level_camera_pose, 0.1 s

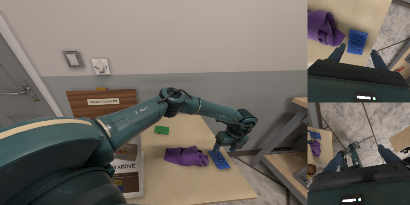R 502 131 -115, 0 100 0, 50 0 -87, 110. L 346 475 296, 1 100 0, 100 -1 8, 78. Base. Head 40 33. Camera 546, 0 55 84, 100 0 0
R625533221500600500550500413110 L587619324501600500600499508078 B500500500 E500500

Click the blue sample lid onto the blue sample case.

R625533221499600500550500413110 L587620324 E499500
